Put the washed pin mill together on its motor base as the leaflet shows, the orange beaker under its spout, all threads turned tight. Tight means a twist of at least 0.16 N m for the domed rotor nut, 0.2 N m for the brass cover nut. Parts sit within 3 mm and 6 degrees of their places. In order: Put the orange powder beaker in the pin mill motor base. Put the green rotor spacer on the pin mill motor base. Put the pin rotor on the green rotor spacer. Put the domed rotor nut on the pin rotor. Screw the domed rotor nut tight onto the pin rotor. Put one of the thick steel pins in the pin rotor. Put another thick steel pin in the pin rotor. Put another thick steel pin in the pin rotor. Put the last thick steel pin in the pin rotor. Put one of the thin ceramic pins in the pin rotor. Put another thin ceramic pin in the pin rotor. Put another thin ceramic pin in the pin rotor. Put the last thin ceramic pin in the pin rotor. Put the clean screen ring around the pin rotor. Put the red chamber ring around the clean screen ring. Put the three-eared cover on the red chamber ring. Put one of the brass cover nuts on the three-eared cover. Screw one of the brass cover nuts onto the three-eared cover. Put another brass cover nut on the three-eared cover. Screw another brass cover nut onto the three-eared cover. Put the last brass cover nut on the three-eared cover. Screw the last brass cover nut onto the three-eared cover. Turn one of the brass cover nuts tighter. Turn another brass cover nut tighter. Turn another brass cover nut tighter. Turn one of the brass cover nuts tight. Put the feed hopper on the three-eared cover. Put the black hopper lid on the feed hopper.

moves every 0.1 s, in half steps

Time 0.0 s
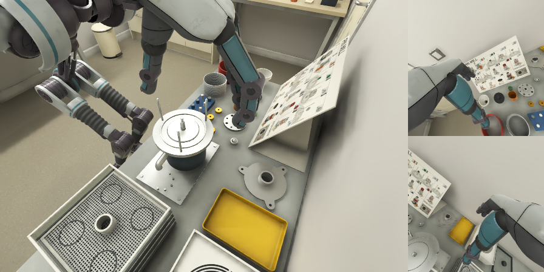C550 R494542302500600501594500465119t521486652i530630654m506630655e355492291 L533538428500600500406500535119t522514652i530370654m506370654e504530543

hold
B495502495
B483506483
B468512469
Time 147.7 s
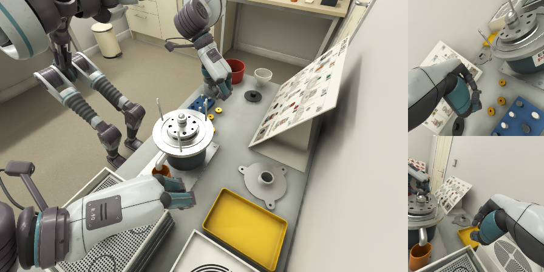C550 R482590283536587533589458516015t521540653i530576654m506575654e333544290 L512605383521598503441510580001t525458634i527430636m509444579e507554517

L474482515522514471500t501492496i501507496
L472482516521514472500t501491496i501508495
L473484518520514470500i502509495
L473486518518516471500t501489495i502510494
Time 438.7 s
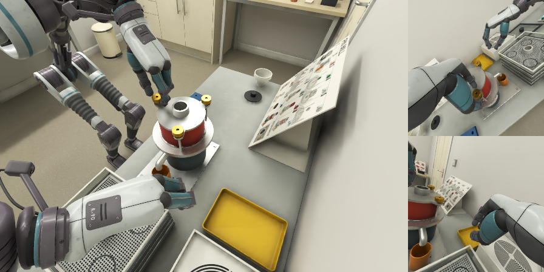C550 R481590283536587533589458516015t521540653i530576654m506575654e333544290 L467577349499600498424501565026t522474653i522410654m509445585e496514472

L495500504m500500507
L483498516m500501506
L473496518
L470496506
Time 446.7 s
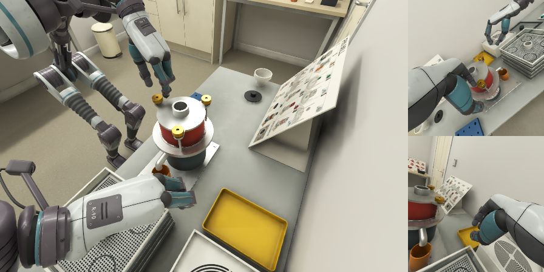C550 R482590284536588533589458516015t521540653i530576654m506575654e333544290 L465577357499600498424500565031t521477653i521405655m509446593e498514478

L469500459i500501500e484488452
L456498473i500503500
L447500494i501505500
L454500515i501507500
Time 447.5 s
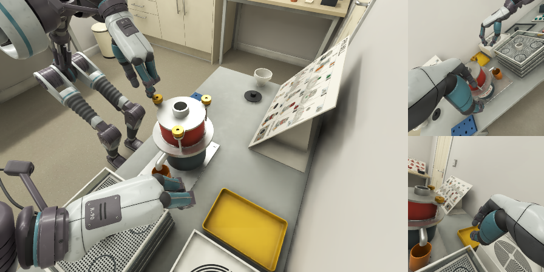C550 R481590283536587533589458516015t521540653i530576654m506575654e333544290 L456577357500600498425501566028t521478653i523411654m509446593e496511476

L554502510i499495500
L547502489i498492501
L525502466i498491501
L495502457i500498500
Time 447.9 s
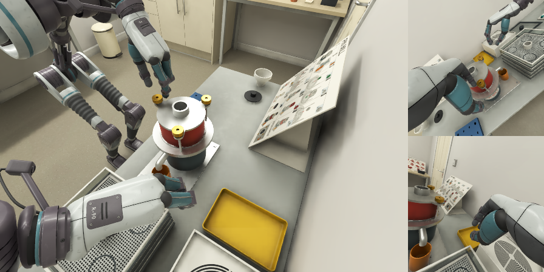C550 R482590284536588533589458516015t521540653i530576654m506575654e333544290 L465577357499600498424500565031t521477653i521405655m509446593e498514478

L472500460i500501500e485488454
L457498475i501503500e485488459
L447498492i501505500e487488469
L453502513i501508499e493490490
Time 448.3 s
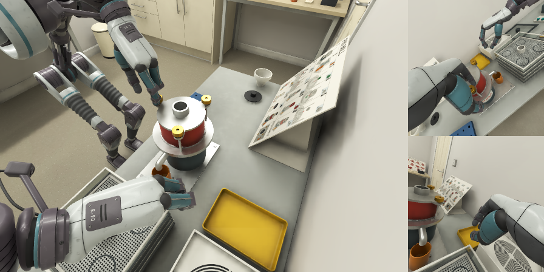C550 R481590283536587533589458516015t521540653i530576654m506575654e333544290 L458577351499600499424500565033t521477653i522402655m509446593e495512470

L477500534i500508499
L499500538i500501500
L505500522
L502500506i500497500
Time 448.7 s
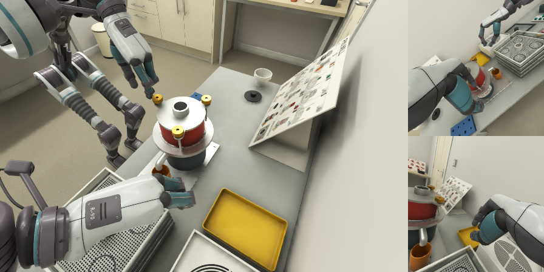C550 R482590284536587533589458516015t521540653i530576654m506575654e333544290 L455577357500600498424501565029t521478653i522409654m509446593e496511473

L499500498i499498500
Li499497500
L509500505
L527500517
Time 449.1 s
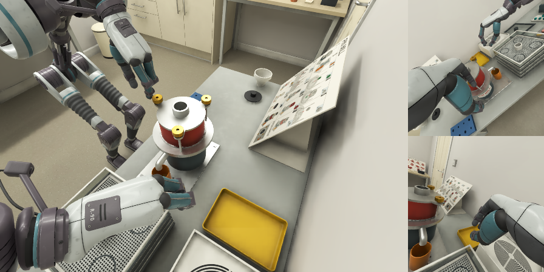C550 R481590283536587533589458516015t521540653i530576654m506575654e333544290 L455577357500600498424501566030t521477653i522408654m509446593e496512474

L545500520i499496501
L557502511i499494501
L550502490i498490501e505508513
L523504466i499491501e494496481
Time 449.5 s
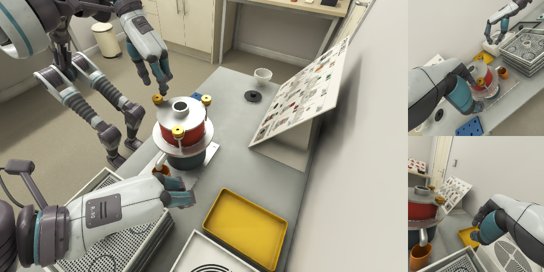C550 R481589284536587533589458516015t521540653i530576654m506575654e333544290 L464577360499600498424501565030t521477653i522408655m509446593e498514480

L492502456i500499500e488496457
L470500460i500503500e487494453
L459498474
L449500493i501506499
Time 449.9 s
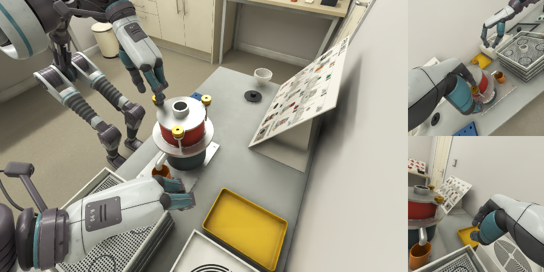C550 R481590283536587533589458516015t521540653i530576654m506575654e333544290 L461577351499600499424500565033t521477653i521401655m509446593e496512471

L454500515i501508499
L475500534i501508499
L505498542i500501500
L530500539e511500547
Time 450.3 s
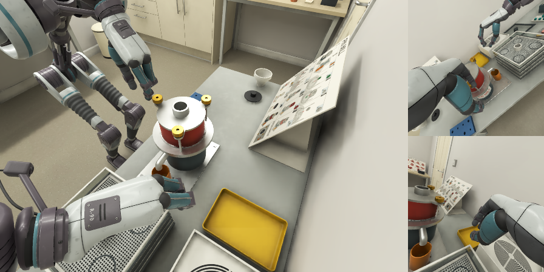C550 R481590283536587533589458516015t521540653i530576654m506575654e333544290 L455577356500600498424501565029t521478653i522410654m509446593e496512473

L546502526i499497500
L554502510i499495501
L547502489i499492501
L523502466i499491501
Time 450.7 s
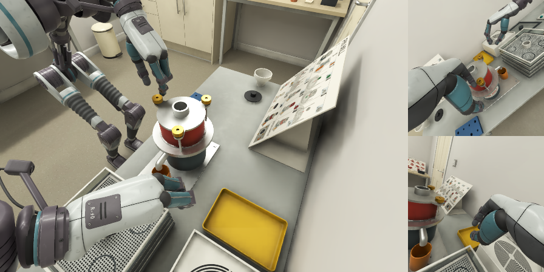C550 R481590284536587533589458516015t521540653i530576654m506575654e333544290 L463577360500600498424501565029t521477653i522409655m509446593e498514480

L495502457i500498500
L469500459i500501500e483488451
L456498473i500503500
L447498492i501505500
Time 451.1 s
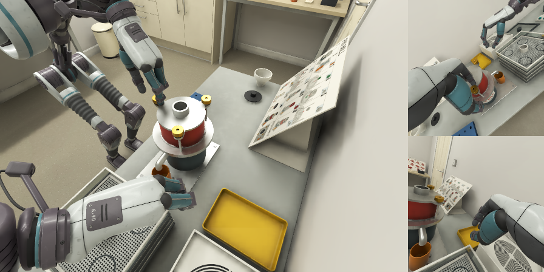C550 R482590283536587533589458516015t521540653i530576654m506575654e333544290 L461577351499600499424500565033t521477653i521401655m509446593e496513471

L454500515i501507499
L478500535i501508499
L507498543i500501500
L529500538e512498549
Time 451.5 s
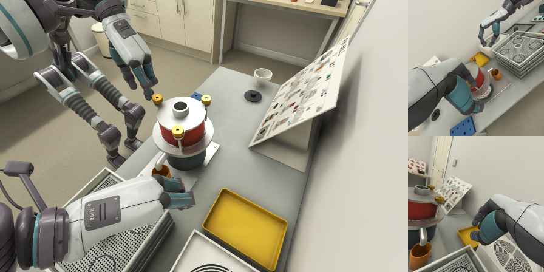C550 R481590283536587533589458516015t521540653i530576654m506575654e333544290 L455577356500600498424501565029t521478653i523410654m509446593e496512473

L543502525i499496500e512504543
L553502508e511512532
L547502489i498492501e507512512
L525502466i498491501e499506483
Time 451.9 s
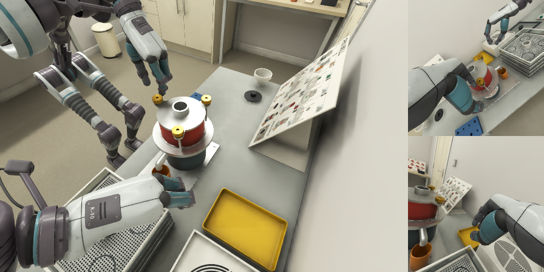C550 R481590284536587533589458516015t521540653i530576654m506575654e333544290 L463577360500600498424501565029t521477653i522410654m509446593e498514480

L495502457i500497500e489496459
L470500461i500501500
L457498475i500503500
L447500494i501506500
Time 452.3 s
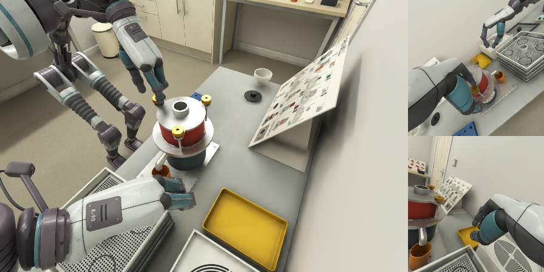C550 R482590283536587533589458516015t521540653i530576654m506575654e333544290 L462577351499600499424500565033t521477653i521401655m509446593e496513471

L453500513i501508500
L477500534i501509499
L506498541i500502500e509498537
L530500539i500499500e511500547
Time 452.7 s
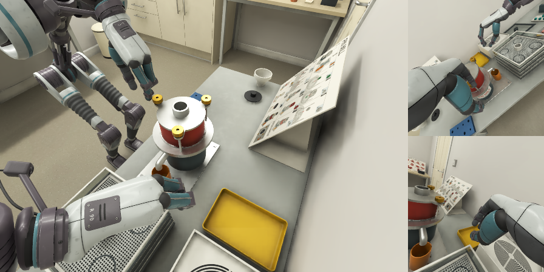C550 R481590283536587533589458516015t521540653i530576654m506575654e333544290 L455577356500600498424501565029t521478653i522411654m509446593e496512473

L544500527i499496500
L554502510i499494500
L547502489i498491501
L523502466i499493501
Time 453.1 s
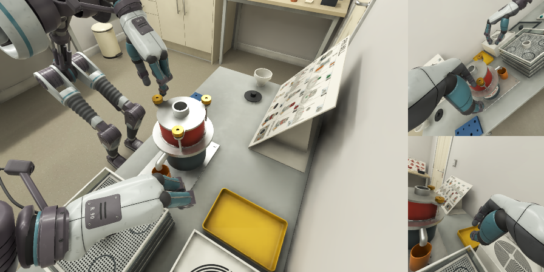C550 R482590284536587533589458516015t521540653i530576654m506575654e333544290 L464577359499600498424501565030t521477653i522407654m509446593e498514480

L495500457i500499500e489494459
L469500459i500502500
L456498473
L447502494i501506500
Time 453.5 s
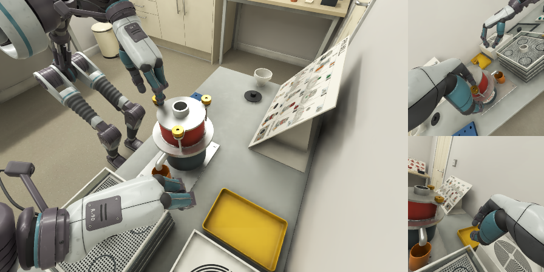C550 R482590283536587533589458516015t521540653i530576654m506575654e333544290 L462577351499600499424500565033t521477653i521402655m509446593e496513471

L455500506
L475500508i501508499
L493498503i500502499
Li500499500
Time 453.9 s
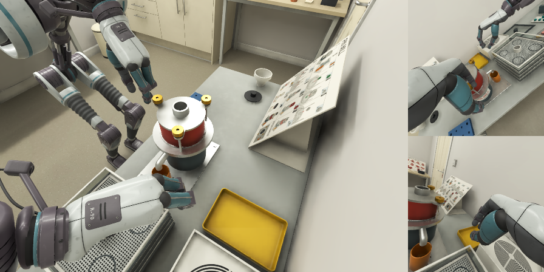C550 R481590284536587533589458516015t521540653i530576654m506575654e333544290 L454577352500600498424501565029t521477653i522409654m509446593e495512469

hold
L499496498
L500482500e494486502
L503468497e492476506
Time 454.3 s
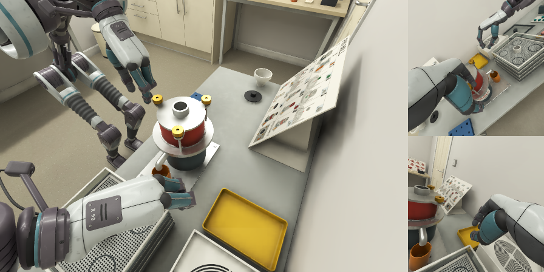C550 R482590283536587533589458516015t521540653i530576654m506575654e333544290 L454576352499600499424501565030t521477653i522407655m509446593e495511469

L509454492e490478502
L521448478e489482494
L538448458
L555456440502498499500
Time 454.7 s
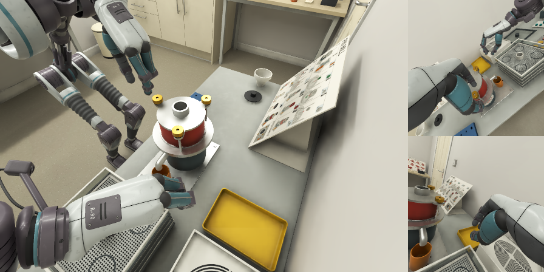C550 R481590284536587533589458516015t521540653i530576654m506575654e333544290 L457567348499600499424501565030t521477653i522407655m509446593e493508468

L566468431e489502463
L568488425e489508459
L569506427499498498500e492520456
L564524431e493528453
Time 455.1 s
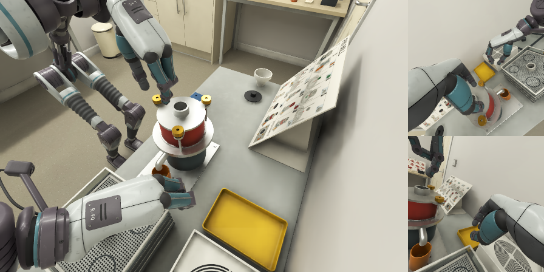C550 R481590283536587533589458516015t521540653i530576654m506575654e333544290 L471561334499600500424500565030t521477653i522407655m509446593e490509459

L559540438e495530457
L546550450
L530554468
L515550485499498498500
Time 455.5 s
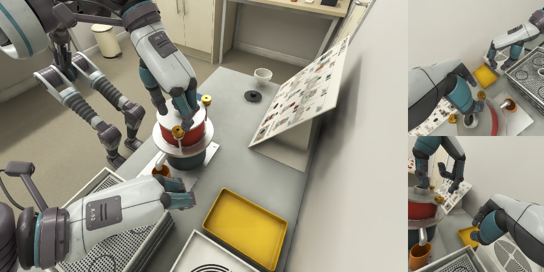C550 R482590283536587533589458516015t521540653i530576654m506575654e333544290 L482569322500600500423500564030t521477653i522407655m509446593e490516451

L505542496
L500530500
hold
L500504500
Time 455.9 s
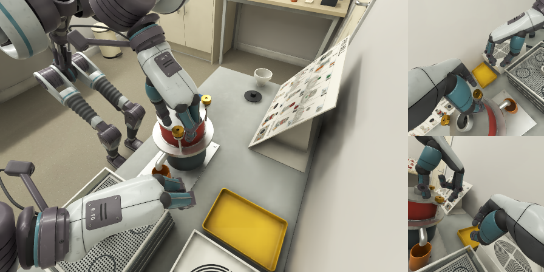C550 R481590283536587533589458516015t521540653i530576654m506575654e333544290 L483577321500600500423500563030t521477653i522407655m509446593e490520451

hold
hold
L486498513e501492508
L472498521e502486514
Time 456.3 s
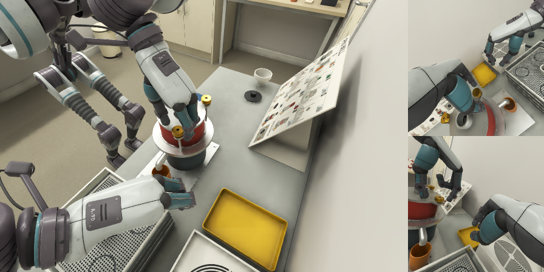C550 R482590283536587533589458516015t521540653i530576654m506575654e333544290 L481577322500600500423500564030t521477653i522407655m509446593e491519451

L468498511e497488503
L468500496
L456502495i500504500
L450500504i500507500
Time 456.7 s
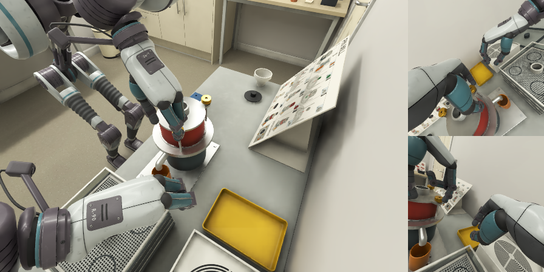C550 R482590283536587533589458516015t521540653i530576654m506575654e333544290 L474577322500600500423501564033t521477653i521401655m509446593e490518450

L465498526i500509499
L492498543i500507499e511490532
L521500543i500500499e518496542
L539500531i500498500e518504538
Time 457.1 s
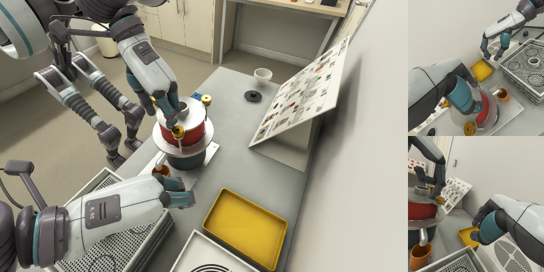C550 R481589284536587533589458516015t521540653i530576654m506575654e333544290 L473577330501600500423501564029t521478653i522411654m509446593e491516455

L549502514e514506529
L550502496500500500500i499495501
L533500475i499493501
L507502460
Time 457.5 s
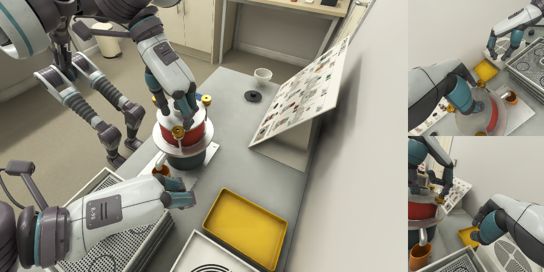C550 R482590284536588533589458516015t521540653i530576654m506575654e333544290 L481577329500600500423501564030t521477653i522407655m509446593e493518458

L479500457i500499500
L461500464i500501500e478492459
L449500482i501504500
L447498503i501507500
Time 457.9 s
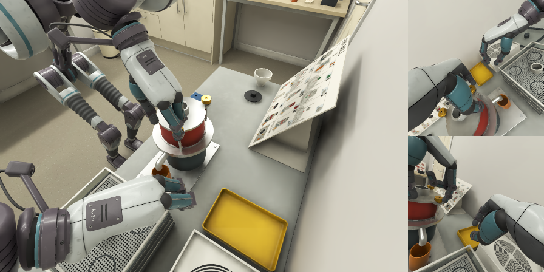C550 R482590283536587533589458516015t521540653i530576654m506575654e333544290 L474577322501600500423501564033t521477653i521401655m509446593e489517450

L465498526i501509500
L491498541
L522500541i500501500
L540500533i500498500e516498539
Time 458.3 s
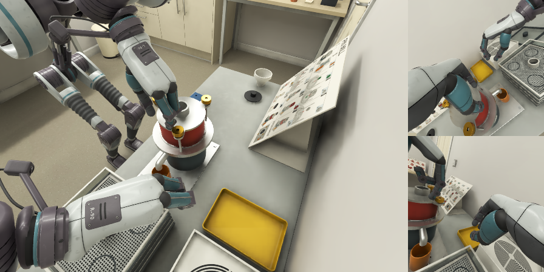C550 R481590284536587533589458516015t521540653i530576654m506575654e333544290 L473577330501600499423501564028t521478653i523412655m509446593e491517455

L551502518i499496500
L552500500i499493500
L533502475i498491500
L506502458i499496500
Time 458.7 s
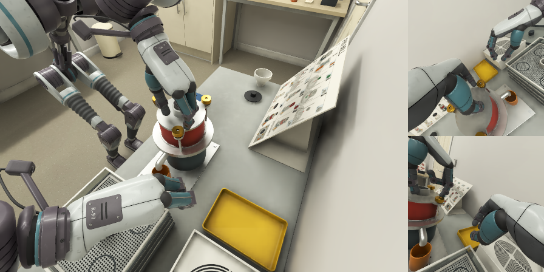C550 R482590284536588533589458516015t521540653i530576654m506575654e333544290 L481577328500600500423500564031t521477653i521405654m509446593e493518458

L479502457i500501500e480496458
L464500465
L450498484
L448498500i501507500
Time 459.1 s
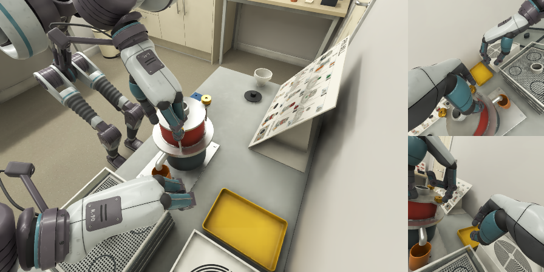C550 R482590283536587533589458516015t521540653i530576654m506575654e333544290 L475577322501600500423501564033t521477653i521401655m509446593e490517450

L464498507i501509500
hold
L498500501i499500500
Li500498500
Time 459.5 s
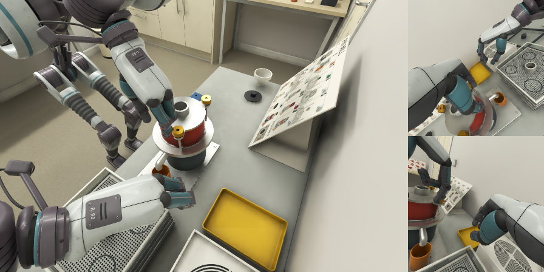C550 R482590284536587533589458516015t521540653i530576654m506575654e333544290 L471577323501600500423501564030t521478653i522409655m509446593e489517450

Li500498500
L500500500
L500492500
L500480500
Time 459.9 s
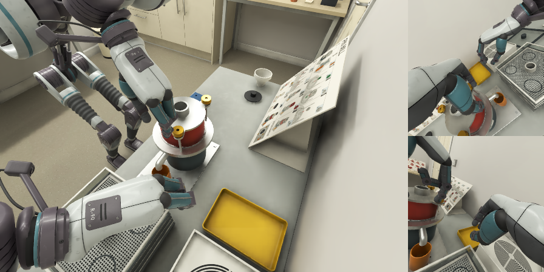C550 R481590283536587533589458516015t521540653i530576654m506575654e333544290 L471576323501600500423501564030t521477653i522407655m509446593e489517450

L507462506e496476510
L517446515
L536440533
L555446553
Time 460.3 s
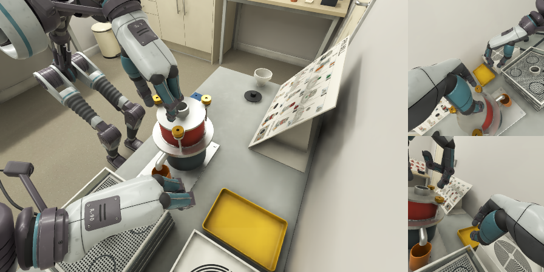C550 R481590283536587533589458516015t521540653i530576654m506575654e333544290 L474567326501600500423501564030t521477653i522407655m509446593e489512454

L574460566e527488578
L581484574e530498585
L579510573e533516582
L574534566e533530577
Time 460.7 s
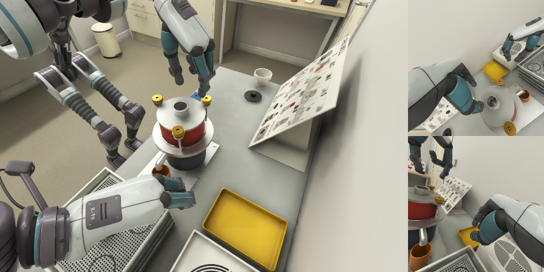C550 R481590284536587533589458516015t521540653i530576654m506575654e333544290 L490562341501600499423501564030t521477653i522407655m509446593e496512471

L559550553e526530561
L542558537
L521552519
L507546506
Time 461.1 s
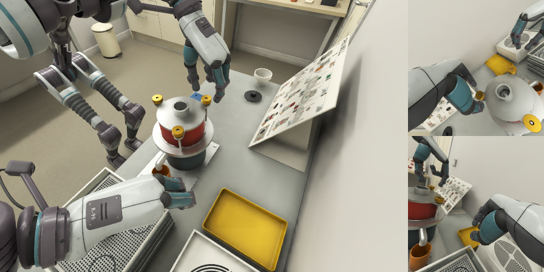C550 R482590283536587533589458516015t521540653i530576654m506575654e333544290 L500575350500600499423501564030t521477653i522407655m509446593e500519481

L500530500
hold
hold
hold
L500500500
